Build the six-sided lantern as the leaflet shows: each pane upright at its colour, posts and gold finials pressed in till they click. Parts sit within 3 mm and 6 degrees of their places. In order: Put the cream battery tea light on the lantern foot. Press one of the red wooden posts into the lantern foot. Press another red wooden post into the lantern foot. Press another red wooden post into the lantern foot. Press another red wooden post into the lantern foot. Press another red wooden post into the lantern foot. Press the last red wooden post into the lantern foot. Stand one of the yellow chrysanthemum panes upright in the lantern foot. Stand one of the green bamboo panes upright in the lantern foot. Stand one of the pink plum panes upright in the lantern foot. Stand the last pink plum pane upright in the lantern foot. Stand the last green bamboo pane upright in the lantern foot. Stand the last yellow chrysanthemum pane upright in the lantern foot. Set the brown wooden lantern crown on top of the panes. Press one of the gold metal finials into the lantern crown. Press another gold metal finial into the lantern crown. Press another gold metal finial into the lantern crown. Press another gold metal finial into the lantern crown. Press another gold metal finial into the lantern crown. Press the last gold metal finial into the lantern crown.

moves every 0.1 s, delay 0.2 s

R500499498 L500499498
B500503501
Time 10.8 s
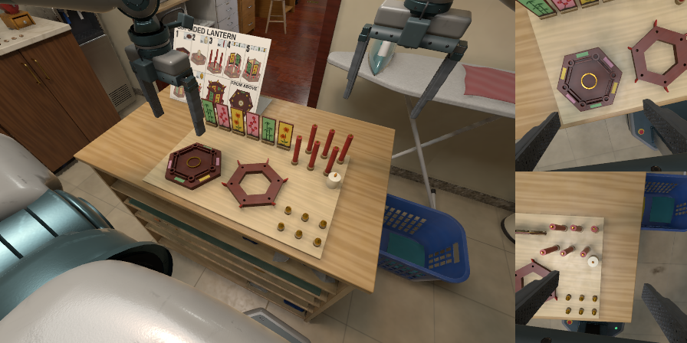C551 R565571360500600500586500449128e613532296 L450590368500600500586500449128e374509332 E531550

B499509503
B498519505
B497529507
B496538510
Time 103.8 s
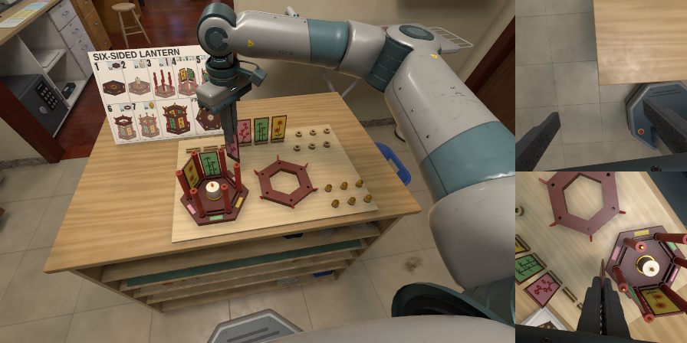C551 R484607367499600502433501426003e570549361 L371589294500600500597500525128e343509215 E486550

R504507491
hold
hold
hold
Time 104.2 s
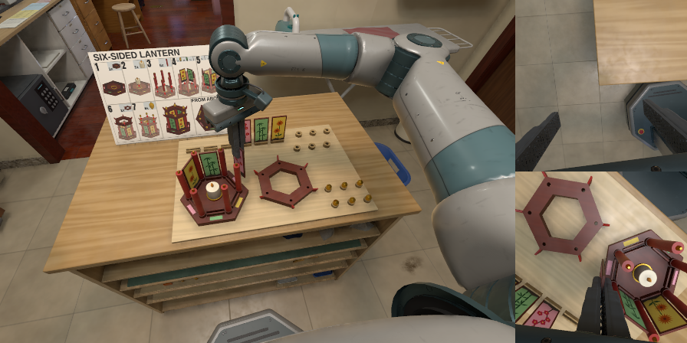C551 R487612362500600501423500436003e572551361 L371590294500600500597500525128e342509215 E486550

R492500491
R484501484
R482503482500500500500
R487504486
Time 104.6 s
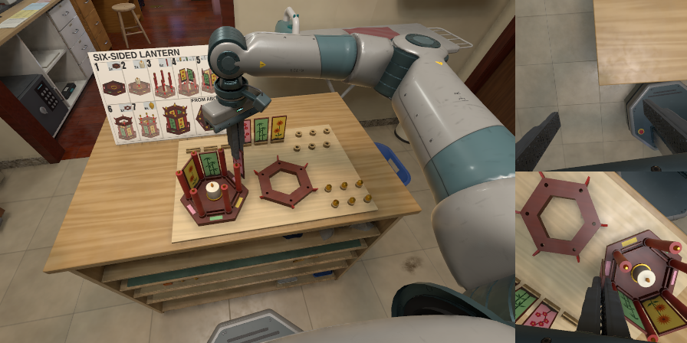C551 R485612361500600500423500436003e571551361 L371590294500600500597500525128e342509215 E486550

R494507492500500501500
R498508496501500502500
R501506498
R502503499500500500500
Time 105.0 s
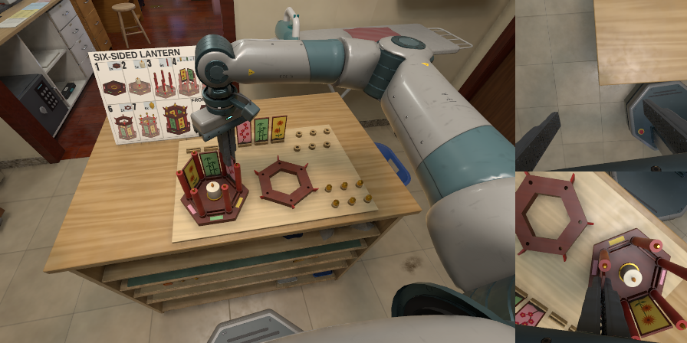C551 R481614356499600501423500436003e566552361 L371590294500600500597500525128e343509215 E486550

R502500498498500499500
R502500498497500498500
R501500498
R501502499499500499500
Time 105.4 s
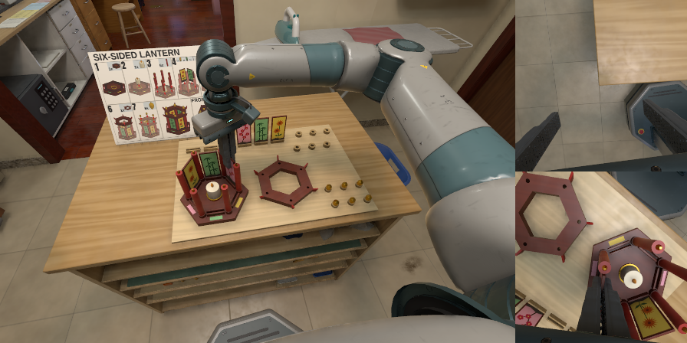C551 R481615356500600500423500436003e566553361 L371590294500600500597500525128e343509215 E486550

R501505499
R501508499500500500500
R501506499
R501503499
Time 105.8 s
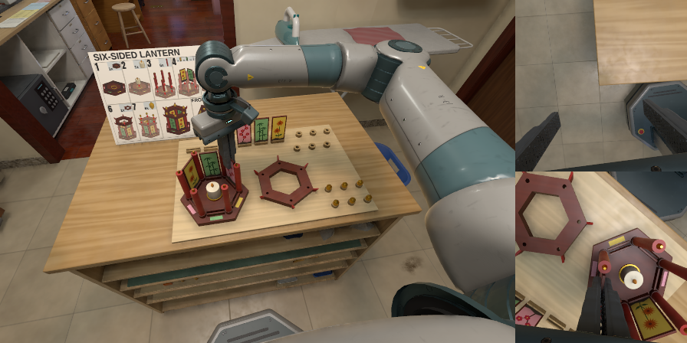C551 R481616357500600500423500436003e565553361 L371590294500600500597500525128e343509215 E486550

hold
hold
R501500499500500501515
R501500499500500501506
hold
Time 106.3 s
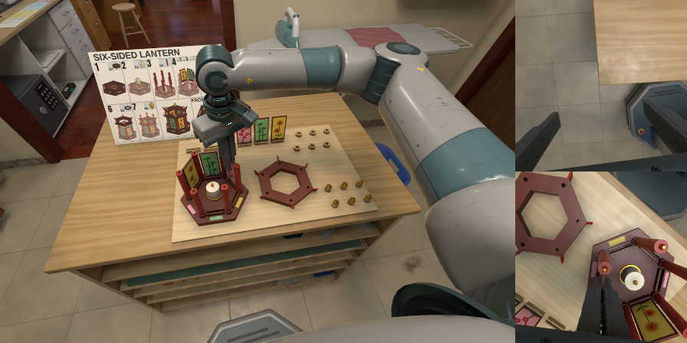C551 R481618357500600500423500436008e565555362 L371590294500600500597500525128e343509215 E486550

hold
R501498499
R501497499
R501493499
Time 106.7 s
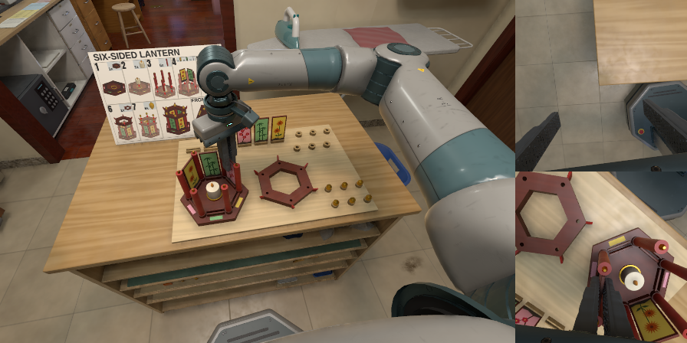C551 R481618356500600500423500436008e566555361 L371590294500600500597500525128e343509215 E486550

R501488499
R501480500500500500512
R501470500
R502465503500496500500
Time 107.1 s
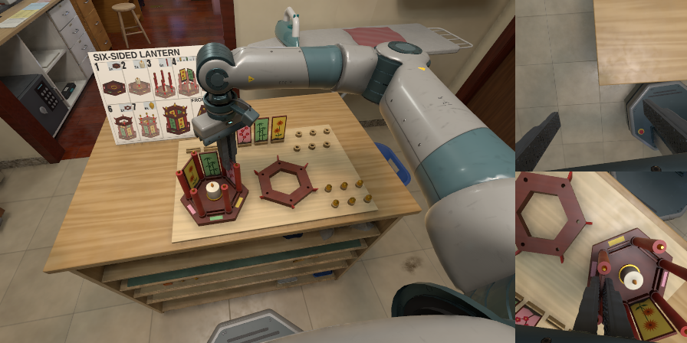C551 R481615356500600500423500436008e566553361 L371590294500600500597500525128e343509215 E486550

R503466509500490500500
R505473519500483500504
R506481528500479500500
R507489534500477500500
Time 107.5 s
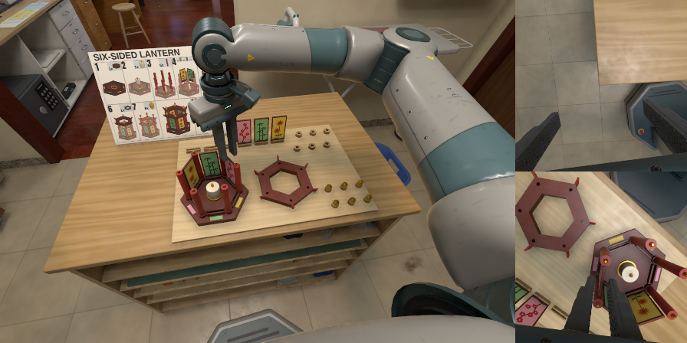C551 R481605358500600500428500431024e566547362 L371590294500600500597500525128e343509215 E486550

R507495537500477500500
R507499538501477500500
R507501538501477500500
R508503538501477500500
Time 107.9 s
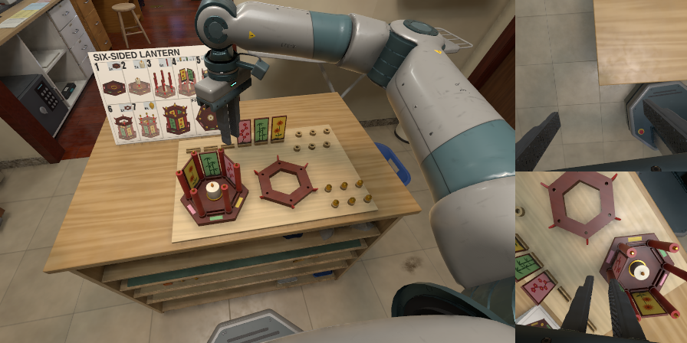C551 R483601370500600499448499414024e567546361 L371590294500600500597500525128e343509215 E486550

R508505538501477500500
R508506537501477500500
R507507537501477500500
R507509537501477500500
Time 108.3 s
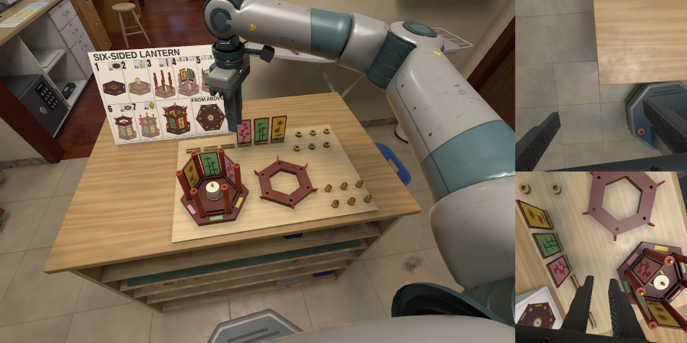C551 R485602383500600500473500404024e566547361 L371590294500600500597500525128e343509215 E486550

R507511537501477500500
R507512533501478500500
R506514528501480500500
R505512520501485500500
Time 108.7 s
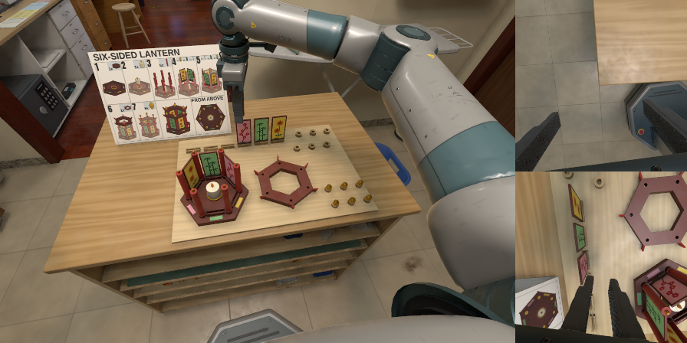C551 R487606396500600500500500400024e564548362 L371590294500600500597500525128e343509215 E486550

R503508511
hold
hold
hold
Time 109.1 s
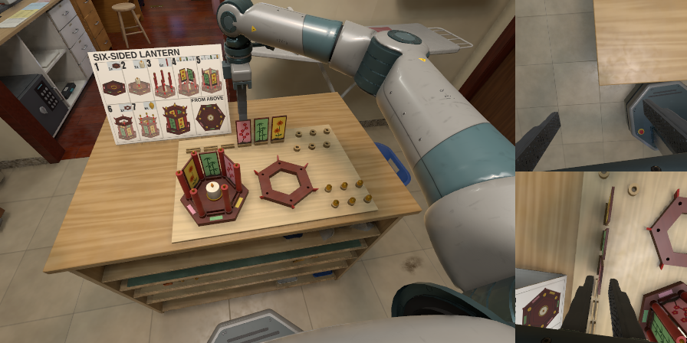C551 R488610402500600500516500401024e562550362 L371590294500600500597500525128e343509214 E486550

R501512499500499500500
R502525499
R502534499
R502531499
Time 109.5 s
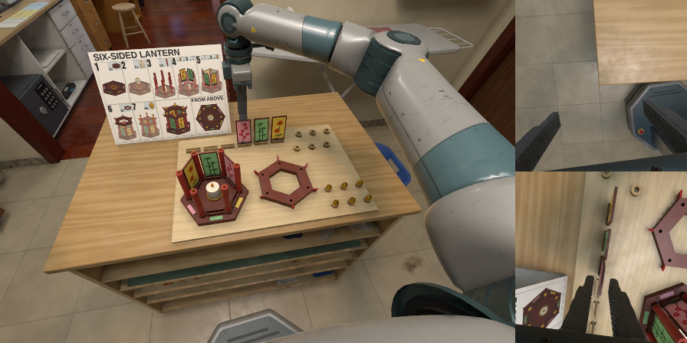C551 R488612403500600500517500401024e562552362 L371590294500600500597500525128e343509215 E486550

R501520499
hold
hold
R501500499500499501476
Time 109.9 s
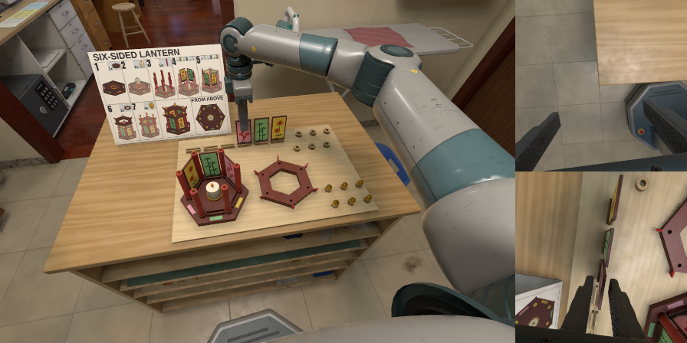C551 R488621402500600500518500402024e563556361 L371590294500600500597500525128e342509214 E486550

hold
hold
hold
R501497500
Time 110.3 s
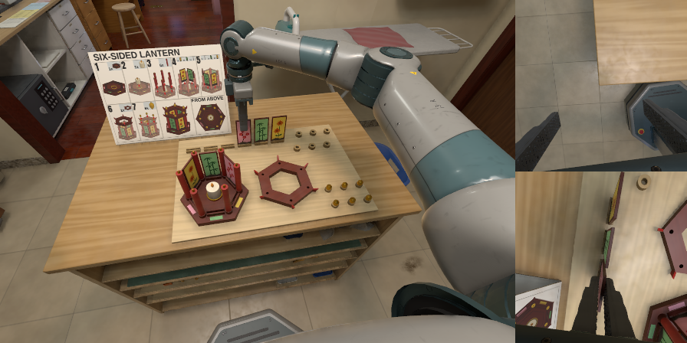C551 R488622402500600500518500402003e563557361 L371590294500600500597500525128e343509215 E486550

R501487500
R500476499501501500500
R492470496501504500500
R482472492501507500500
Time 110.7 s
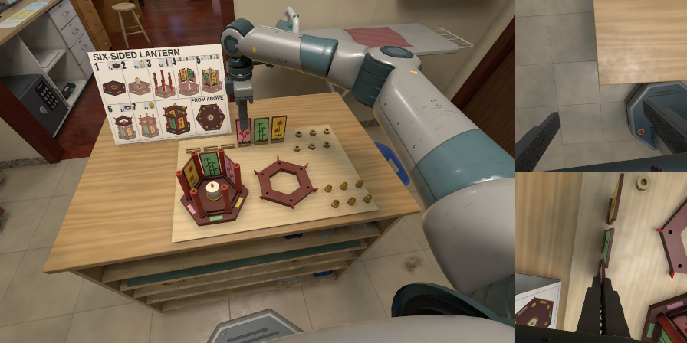C551 R488619402500600499518499402003e563555361 L371590294500600500597500525128e343509214 E486550

R466476485500512500500
R454481479500515500500
R446484472500517500500
R445487467500518500500
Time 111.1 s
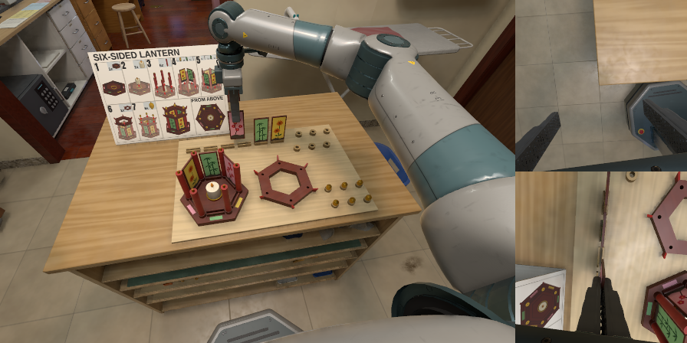C551 R480611400500600500509500400003e559551362 L371590294500600500597500525128e342509215 E486550

R446489463500518500500
R448491460500518501500
R451492456500518501500
R455493453500518501500
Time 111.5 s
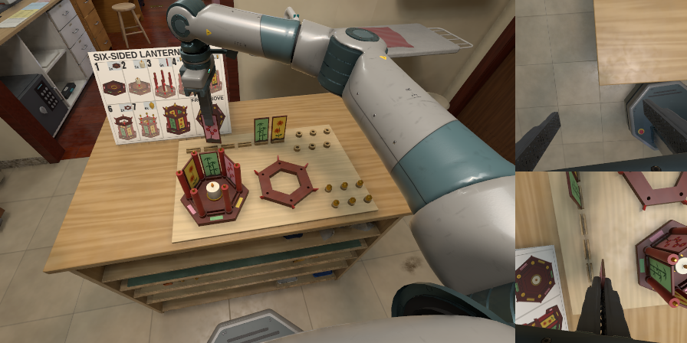C551 R460607387500600500485500401003e540548360 L371590294500600500597500525128e343509215 E486550

R459495449500518500500
R463496445500518500500
R469498441500518500500
R475499439500518501500
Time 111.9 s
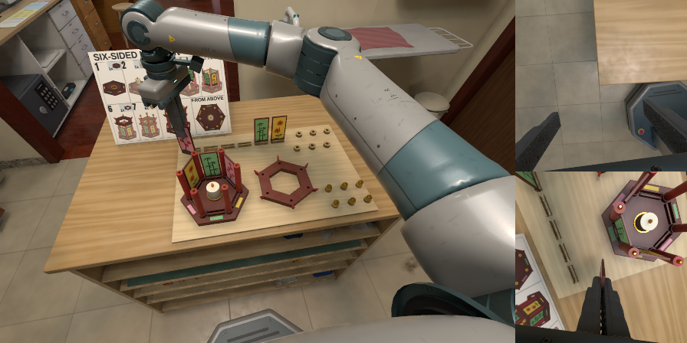C551 R445605371500600500464500407003e528547358 L371590294500600500597500525128e343509215 E486550

R483500437500518501500
R491502435499519501500
R503505435499519500500
R514508438499518500500
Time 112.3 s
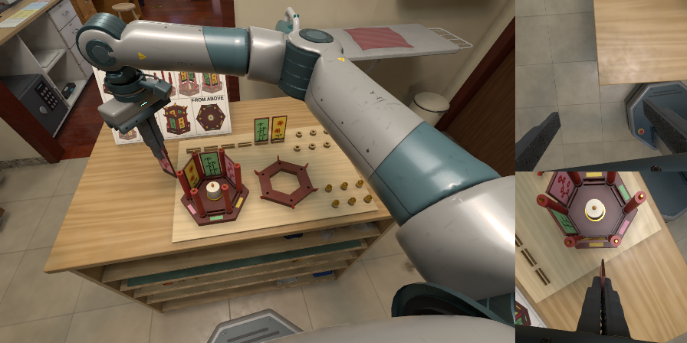C551 R437605350499600501445501416003e522548356 L371590294500600500597500525128e343509215 E486550

R526511451499516500500
R533512466499515500500
R534512485498512500500
R530511498499510499500
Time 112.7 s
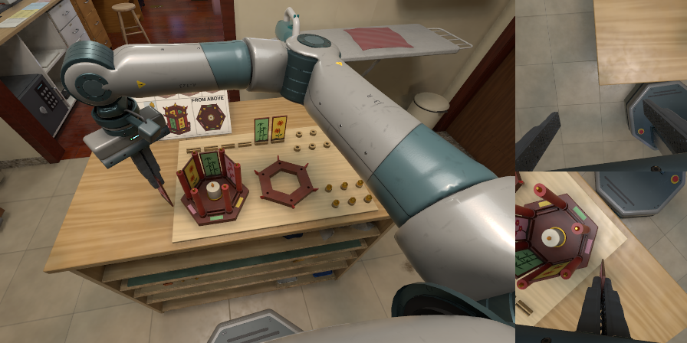C551 R442608333499600502431500427003e523549356 L371590294500600500597500525128e343509215 E486550

R520507503499506499500
hold
hold
hold
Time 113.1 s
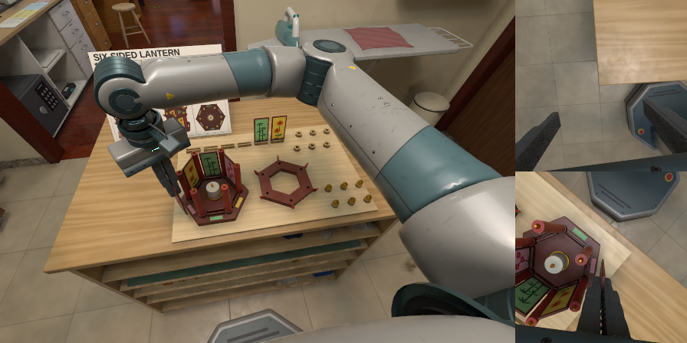C551 R451612332500600500424500435003e531552358 L371590294500600500597500525128e343509215 E486550

R501499500
hold
hold
R510500507
R518501514
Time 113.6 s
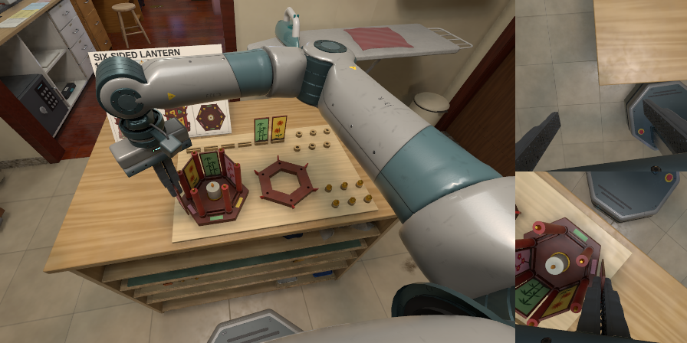C551 R451612332500600500424500436003e531552359 L371590294500600500597500525128e343509215 E486550

R521502516
R516504512
R509506506499501499500
R503507502
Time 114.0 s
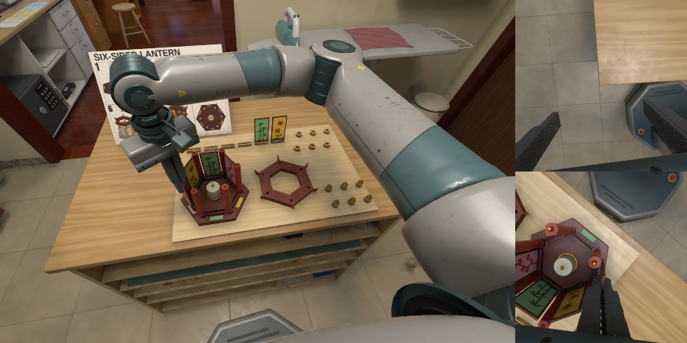C551 R456612336500600500423500436003e538553360 L371590294500600500597500525128e343509215 E486550

R501505500
R500503500
R501501501502500501500
R501500501502500502500
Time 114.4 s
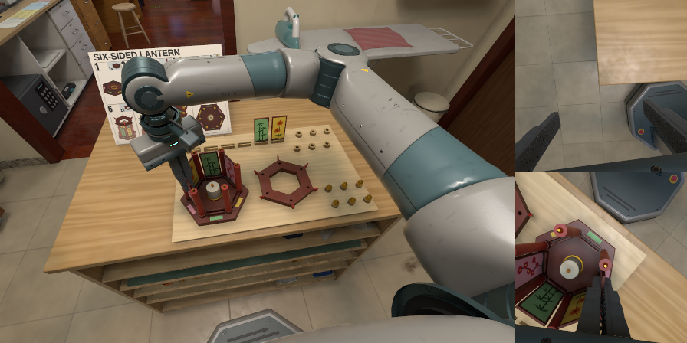C551 R457615337501600499423500436003e538554360 L371590294500600500597500525128e343509215 E486550

R501500500502500502500
R501502499
R501505499501500500500
R501508499
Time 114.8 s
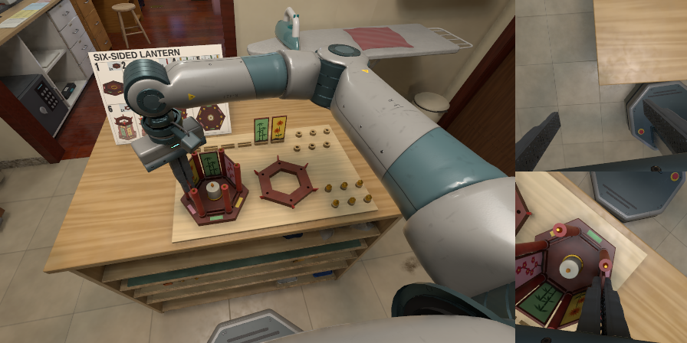C551 R457615337500600500423500436003e538555360 L371590294500600500597500525128e343509215 E486550

R502506499
R502503499500500500500
hold
hold
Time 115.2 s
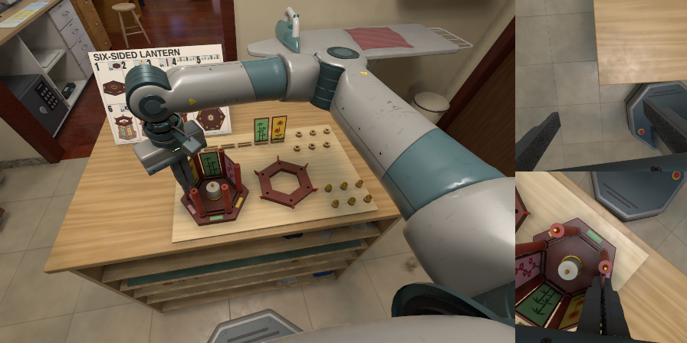C551 R457618337500600501423500436003e539556360 L371590294500600500597500525128e343509215 E486550

R501499499500500500514
R501499499500500500506
hold
hold
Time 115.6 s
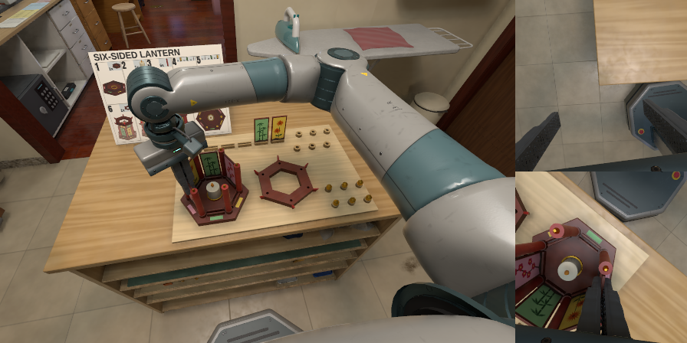C551 R457618337500600500423500436017e539556360 L371590294500600500597500525128e343509215 E486550

hold
R501498499
R501495499
R501490499
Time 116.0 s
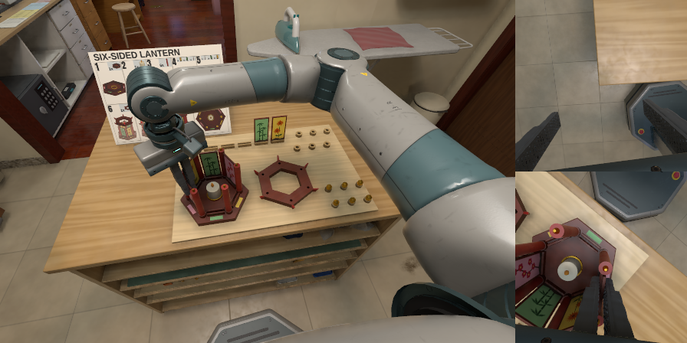C551 R457618337500600500423500436008e539556360 L371590294500600500597500525128e343509215 E486550

R501485499500500500512
R502475500
R502467501500499500500
R506464507500495500500
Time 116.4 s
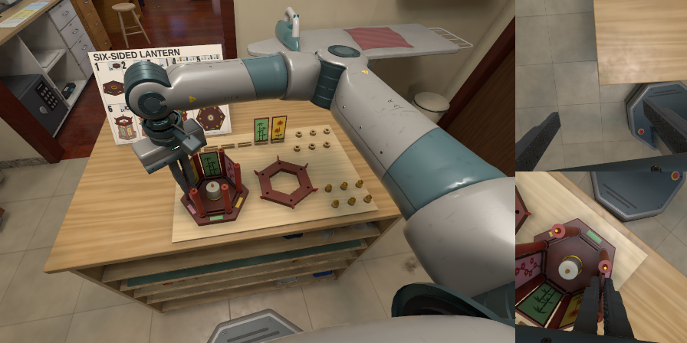C551 R457615337500600500423500436016e538555360 L371590294500600500597500525128e343509215 E486550

R512469515500491500504
R522476529500485500500
R529482540500481500500
R535487549500479500500
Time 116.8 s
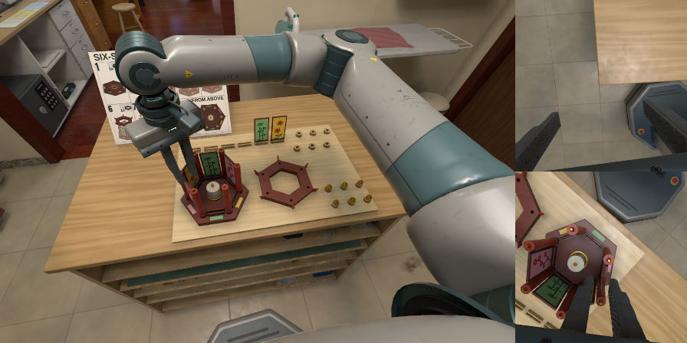C551 R458605339500600501426500433024e540548361 L371590294500600500597500525128e343509215 E486550

R537491552500478500500
R538495553500478500500
R538497553500478500500
R538500553500478499500
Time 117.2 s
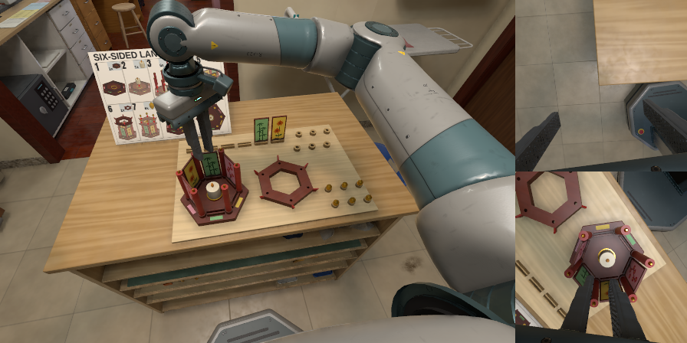C551 R470599356499600500446500416024e556546362 L371590294500600500597500525128e343509215 E486550

R538502554501477499500
R538504553501477500500
R538505553501477500500
R538507553501478500500
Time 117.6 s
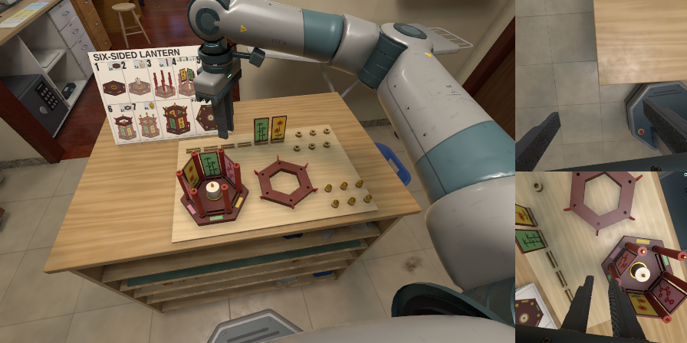C551 R482600375500600499471500404024e566547361 L371590294500600500597500525128e343509215 E486550

R537510552501478500500
R535513549501479500500
R532516544501480500500
R524518534501483500500
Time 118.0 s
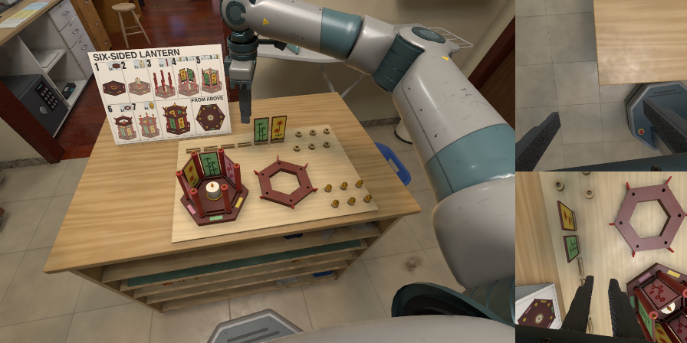C551 R494603393500600499496499400024e573549361 L371590294500600500597500525128e342509215 E486550

R517518523501487500500
R509513512501492500500
hold
hold
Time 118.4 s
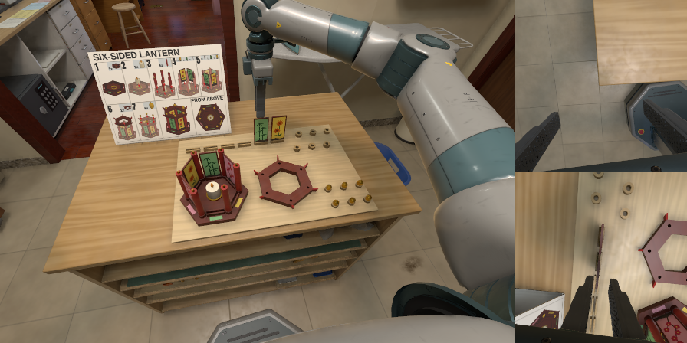C551 R502608404500600499514499401024e574551360 L371590294500600500597500525128e342509214 E486550

hold
R502512499
R502525499
R502534499
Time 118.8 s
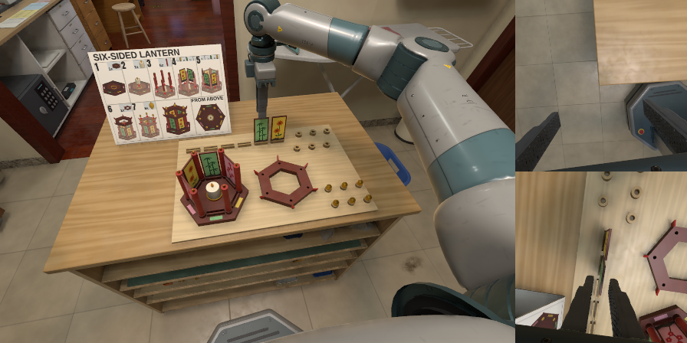C551 R503610405500600500517500402024e575552360 L371590294500600500597500525128e342509214 E486550

R501530499
R501520499
hold
R501502499
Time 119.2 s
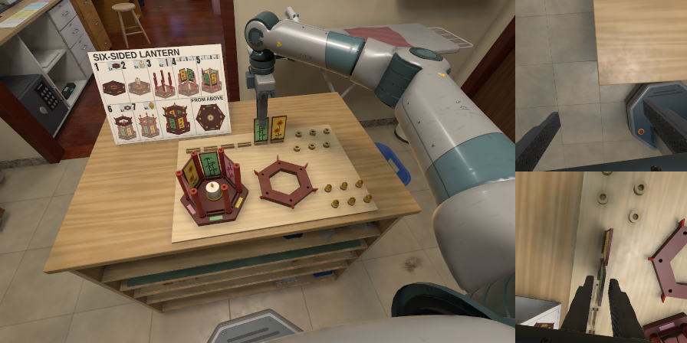C551 R503619405500600500517500402024e575557360 L371590294500600500597500525128e342509214 E486550

R501500499500500500476
hold
hold
R501499500
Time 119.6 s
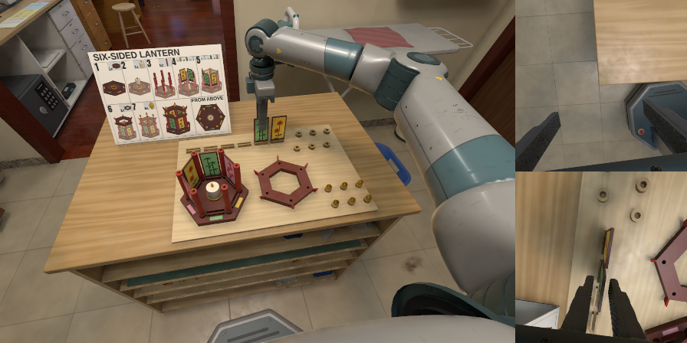C551 R503622405500600500517500402005e575558360 L371590294500600500597500525128e342509214 E486550

R501497500
R501487500
R502477498
R505471491
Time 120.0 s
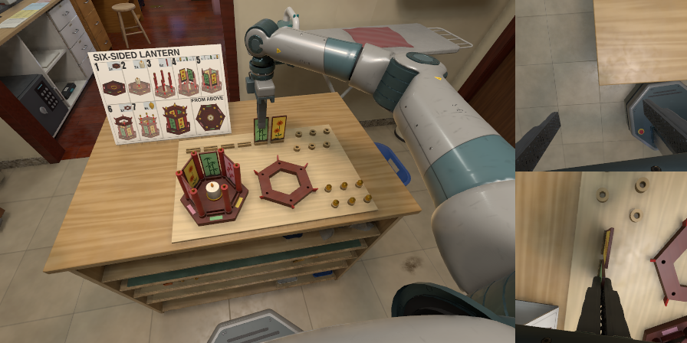C551 R503622405500600500517500402003e575558360 L371590294500600500597500525128e342509215 E486550

R509473481
R514477465
R517482452e531492493
R518486442e535492491
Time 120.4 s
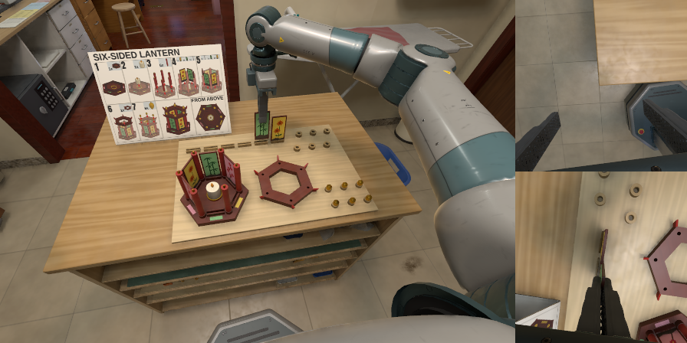C551 R504614403500600501517501402003e578554360 L371590294500600500597500525128e343509214 E486550

R516488437e531496491
R511491434e523498493
R507493433
R502495433
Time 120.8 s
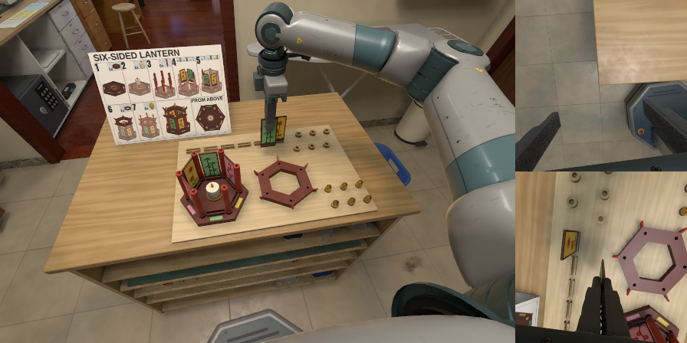C551 R509608383500600502517502402003e591552356 L371590294500600500597500525128e342510215 E486550

R497496433
R491497434
R486498435
R479499437
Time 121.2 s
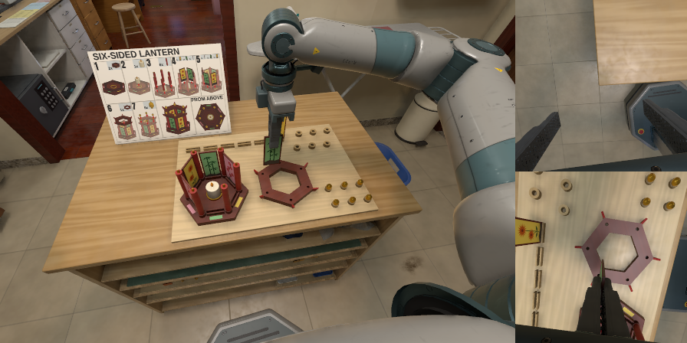C551 R510606361500600501517501402003e593551356 L371589294500600500597500525128e342509215 E486550

R474500438
R467501442
R462502446e442496512
R455504452
